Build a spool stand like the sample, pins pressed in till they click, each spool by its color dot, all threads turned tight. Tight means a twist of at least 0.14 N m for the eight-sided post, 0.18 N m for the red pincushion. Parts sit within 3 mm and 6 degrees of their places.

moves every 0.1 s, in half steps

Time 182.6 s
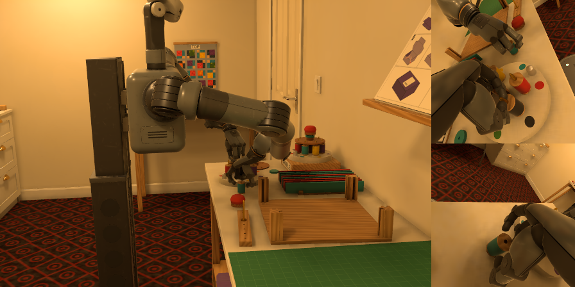C513 R522634658500600500427500568029t517515608i527578609m506543575r487540566e540555563 L516624707500600498454502589000t516464608i524448609m506455563r486457557e444518736

hold
hold
hold
R501500502
R502500503
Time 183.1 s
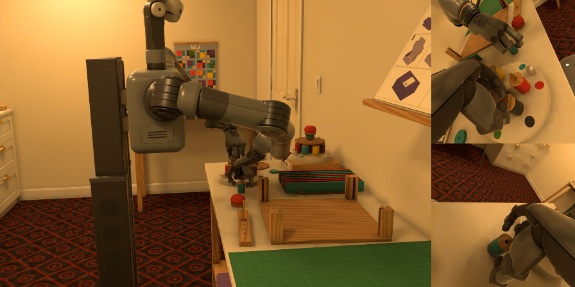C513 R522634658500600500427500568029t517515608i527578609m506543575r487540566e540554563 L516624707500600498454502589000t516464608i524448609m506455563r486457557e444518736

R500500504
hold
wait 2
Rt500505500i500495500 Lt501496498i500503498
L501498497500498500500t500499500i500501500
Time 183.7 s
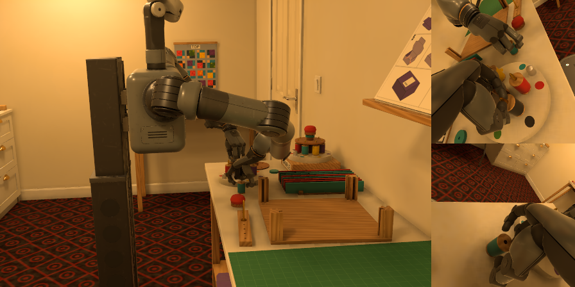C513 R522634658500600500427500568027t517516608i527577609m506543575r487540566e540555563 L516624707500600498454502589000t516464608i524448609m506455563r486457557e444518736

Ri500495500 Lt500501500i500499500
Rt500503500i500495500 L500492500t500502500i500498500
Ri500495500 L500468500t500502500i500497500
Rt500502500i500495500 L500446500t500503500i500497500
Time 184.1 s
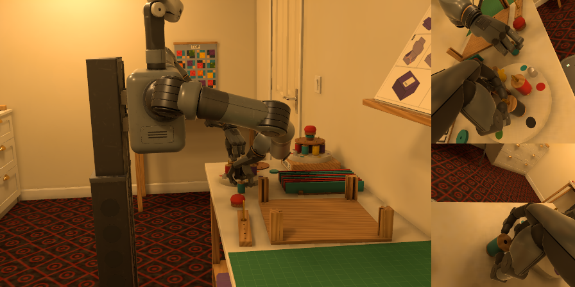C513 R522634658500600500427500568019t518521608i526570609m506543575r487540566e540555563 L517621706501600498453502588000t516466608i525446609m506455563r486457557e443517736

Rt500503500i500495500 L499460498t501505500i501493500m500501504r500501504
R499494498t500503500i500495500 L499476498t501502499m500502507r500502506
R501468495t500503500i500495500 L504448500m500502507r500502507
R501442486500496500500t500500499i500499499 L517408502m500500506r500501505e466484485
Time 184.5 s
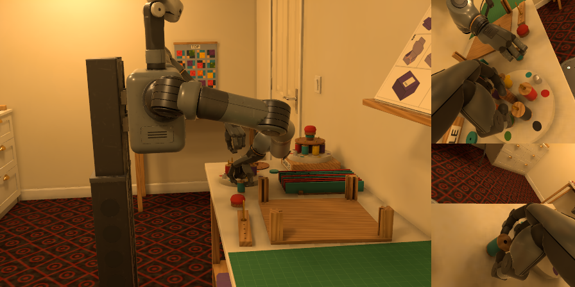C513 R522631658500600500427500568015t517523608i526565609m506543575r487540566e541553562 L517611706501600498453502589005t517469607i525439609m506457569r487459562e438513734

R498436460500480500500t500503498i500497498m500500498r500500498 L552418498m500499505r500500504
R497446430500462500500t501506498i500495497m500500497r500500497 L591456494
R500458403500448500500t501505499m500500497 L619496494501502502500m500500502
R499468383498438501500t501506499i500493498m500500497r500500497 L629516495503502501500
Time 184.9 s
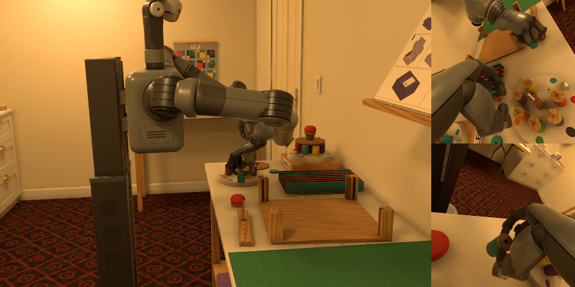C513 R521620647501600500415500553013t517525607i526565609m506543572r487541564e542546553 L530600706500600498454502589005t517469607i525439609m506456574r487459566e447517737

R498470372498432501500m500500497r500500497 L625524493
R493470368499430503500m500500497 L618522492502500499500
R492470366498432501500m500500497r500500497 L594518494503500498500
R494470370498432501500 L568516498
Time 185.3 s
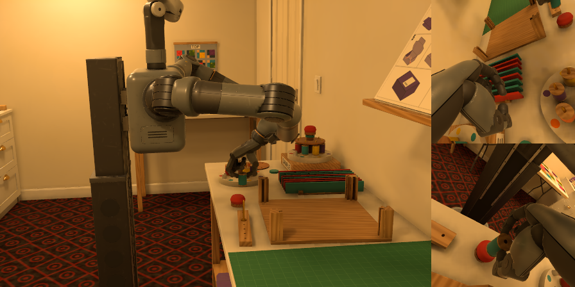C513 R521613616500600501400500501013t517525608i526565609m506544568r487541560e539539538 L558605705499600499455500589005t517469607i525439609m506456575r487459566e470527738

R495470371498432501500t501505498m500500497r500501497e478456441 L535510501
R493470372498432501500e472452440
R493472379498434501500
R494480393497440502500m500501498r500501499 L497498499
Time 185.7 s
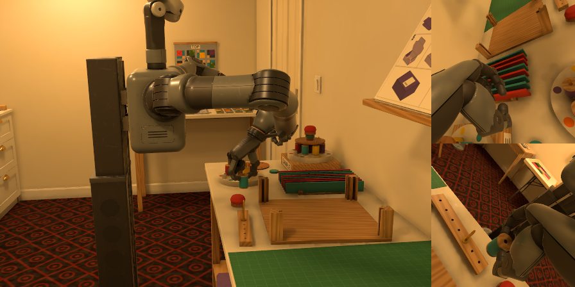C513 R520607593500600502409501459013t517525608i526565609m506544566r487541558e533530524 L563606705500600500454500589005t517469607i525439609m506456575r487459566e474529737

R497508430497462502500
R500532463 L502500499
R501528486
hold
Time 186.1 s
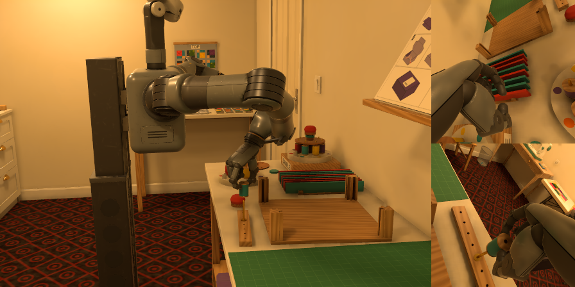C513 R519610580499600501420500439013t517525608i526565609m506545564r487542557e530530519 L563606705500600500454500589005t517469607i525439609m506456575r487459566e474529737

R498502501499500498500
L499500498
hold
hold
